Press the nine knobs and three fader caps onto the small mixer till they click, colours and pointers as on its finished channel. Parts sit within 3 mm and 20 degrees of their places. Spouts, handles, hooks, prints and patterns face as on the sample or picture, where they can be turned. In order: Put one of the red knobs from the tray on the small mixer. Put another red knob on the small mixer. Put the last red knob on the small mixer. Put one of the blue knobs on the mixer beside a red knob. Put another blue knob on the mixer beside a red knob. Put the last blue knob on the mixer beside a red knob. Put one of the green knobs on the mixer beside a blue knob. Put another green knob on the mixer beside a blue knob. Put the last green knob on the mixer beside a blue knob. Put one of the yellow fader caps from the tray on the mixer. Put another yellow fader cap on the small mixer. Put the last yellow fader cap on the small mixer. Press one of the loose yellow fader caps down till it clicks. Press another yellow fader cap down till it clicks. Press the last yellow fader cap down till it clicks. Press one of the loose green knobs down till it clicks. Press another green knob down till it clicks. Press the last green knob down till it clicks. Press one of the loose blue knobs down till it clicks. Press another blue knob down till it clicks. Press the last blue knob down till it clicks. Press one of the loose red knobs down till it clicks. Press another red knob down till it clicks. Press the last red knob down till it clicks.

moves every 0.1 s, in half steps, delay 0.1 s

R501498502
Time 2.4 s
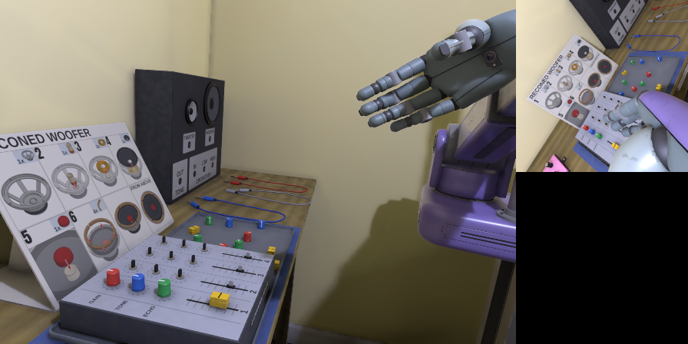C512 R541491339417537459474540588093t515490622i521603619m504605623r487605619l472601598e601473356

Rm500499500
Ri498500500m500485501r500493502l500498501
Ri496500500m500461494r500464501l501481507
Ri495500500m501442477r501442485l504457503
Rm502449466r503439464l509440482
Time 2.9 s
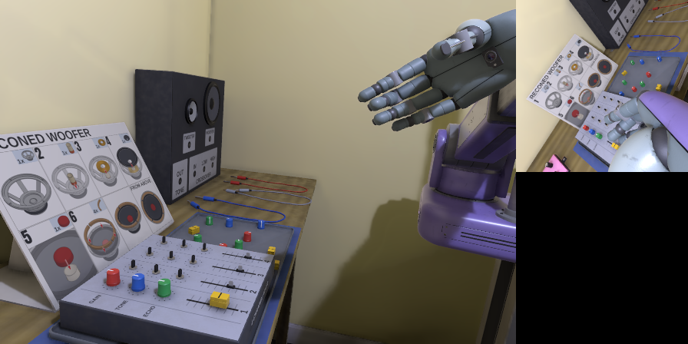C512 R541491339417537459474540588080t515490622i518603619m504566617r487570620l473581605e601473356

Rm502471471r504462462l509452467
Rr503484472
Rm501497493r501496490l502495487
Rm500499497r500499494l502498494
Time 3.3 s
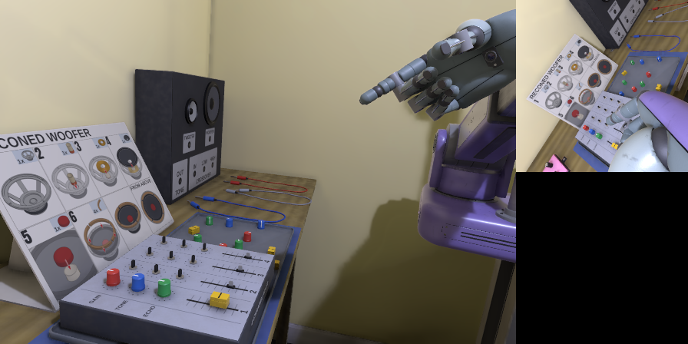C512 R541491339417537459474540588065t515490622i516603619m506537588r491532581l481534574e601473356

R495498505501498502500t500504500i499497501
R488496509503498503500t500508500i499494502
R470490519511492511500t500510500i500491503
R448484531522486521500t500511500i500490503
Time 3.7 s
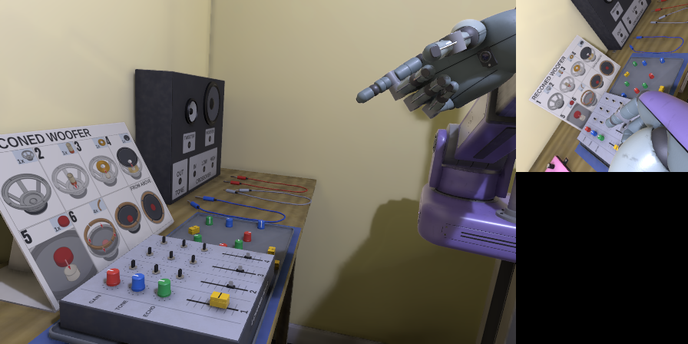C512 R538490340416535458470536589055t515497622i515597620m506537587r491532579l482532571e599474358

R432476546535480530500t500511500i500490502
R423472554545478535500t500511500i500490502
R425470558554476537500t500510500i500489501
R433470558558478538500t500507500i500489501
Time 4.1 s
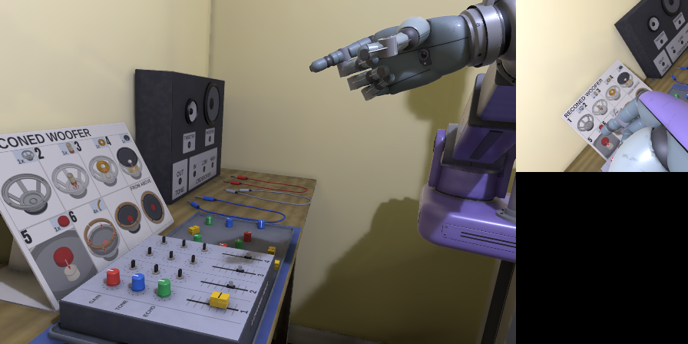C512 R523485349416530455453501588035t515510622i515584623m506536587r491532579l482532571e591481369

R444472553560480538500t500506500i500489500
R451476549561484535500t500504500i500490500
R458480545565486532500t500505500
R463486541567488532500t500506500
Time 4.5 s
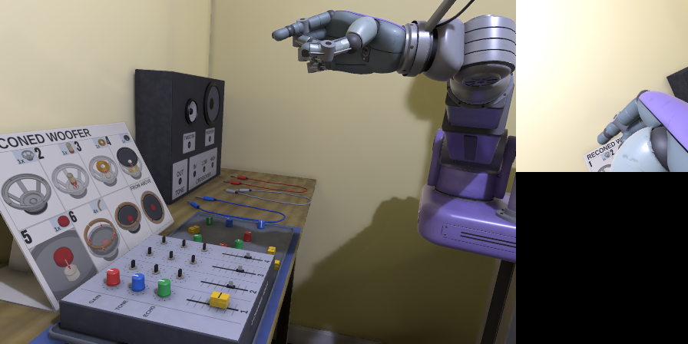C512 R513480359415529457448454572022t515517622i516572623m506536587r491532579l482532571e584488383

R469492539569490531500t500508500
R473496536568492529500t500500499i500495499r500499499
R475500532567494525500t501507498i501488498m500499497r500499496l501500497
R479506529569494525500t500502500i500501500m500499500r500500499l501500500
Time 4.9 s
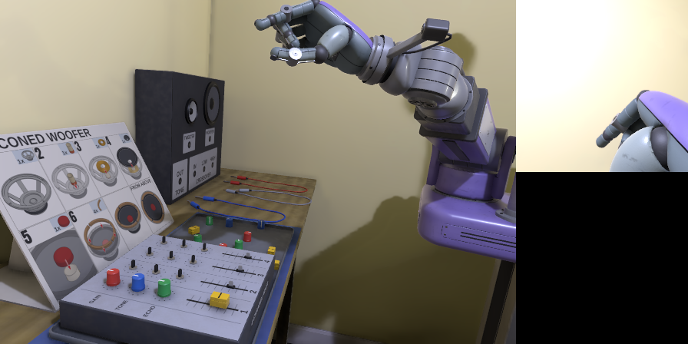C512 R507480366411531466457418537014t515522621i516566622m506536586r491531578l482532570e579494394

R480512526568496523500t500505499i500499500
R480518526568496523500t501510498i501493499m500499497r500499497l501500498
R478530525567494519500t499499500i499504500m500501501r500500501l500501501
R474542528569492517500m500501501r500500501
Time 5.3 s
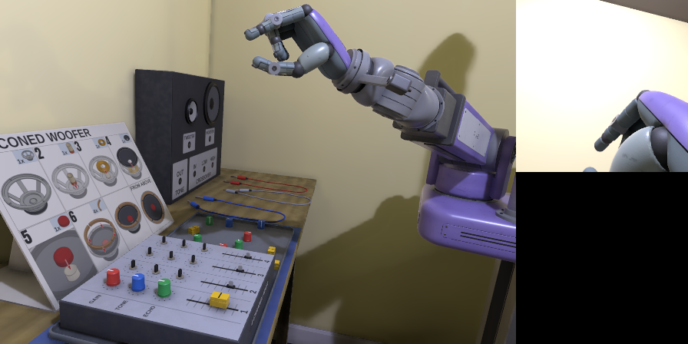C512 R502484371407531478471405492004t516530620i516562622m506535584r491531576l482532568e574499405

R471564531562484506500t499494502
R466590536552472492500
R466610542540464479500
R471620547534462472500
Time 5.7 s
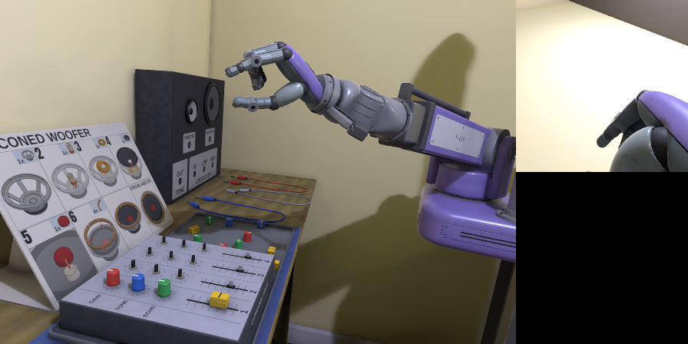C512 R496501377412541476474416452014t515524622i515570623m506537587r491531579l482533570e567506420

R479622551534462472500
R481624559539464475500
R484612564548470485500
R489600567558474499500
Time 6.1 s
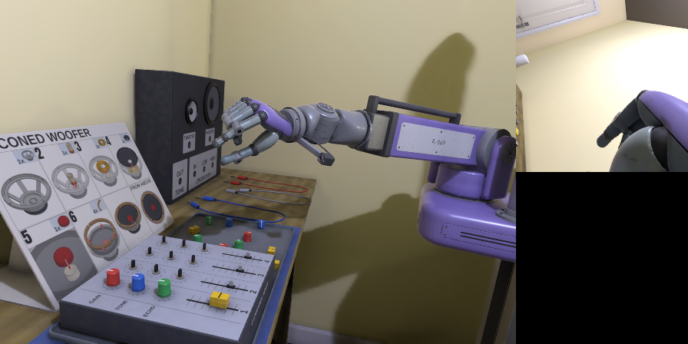C512 R492526388426560471478437426014t515524622i515570623m506537587r491531579l482533570e557513436

R492588569564476507500
R491586575565474509500
R492582579562474508500
R495580580560474507500
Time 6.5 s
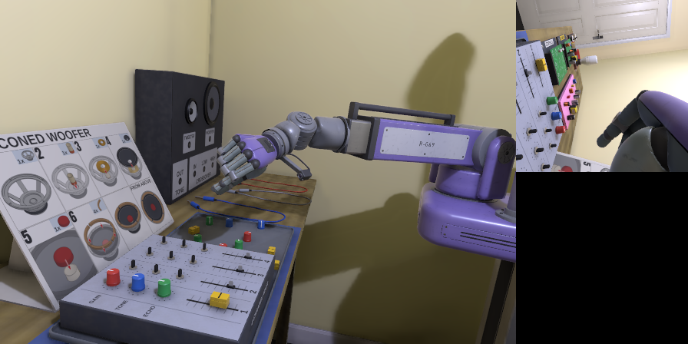C512 R490544403426565485496474404014t515524622i515570623m506537587r491531579l482533570e551517446

R499562566549480503500
R502540545531488500500
R502518524516494498500
R502508514508496498500
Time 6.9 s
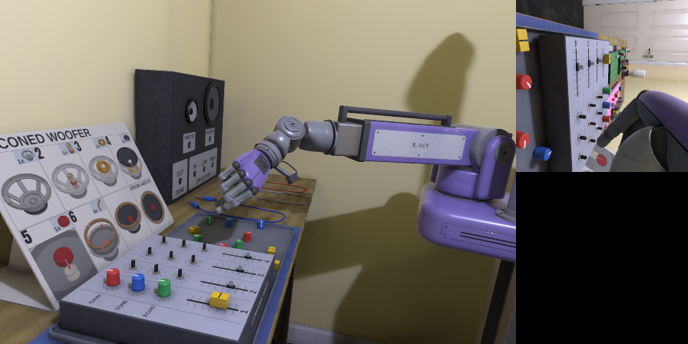C512 R490554414426567494507498400014t515524622i515570623m506537587r491531579l482533570e548519451

R500502506504498499500
hold
hold
hold
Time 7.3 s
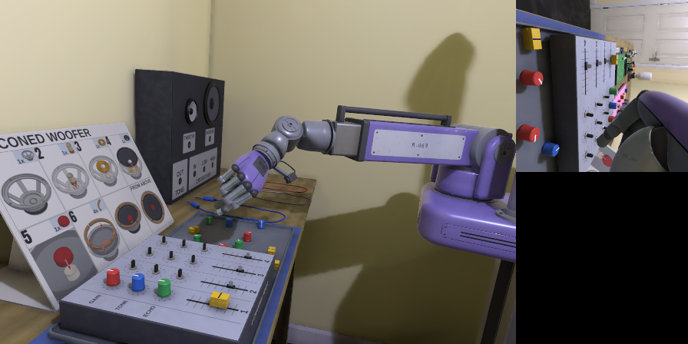C512 R490555414426567494508500400014t515524622i515570623m506537587r491531579l482533570e547519451

hold
R502498501
R502496501
R503496503
hold
R502498501
hold
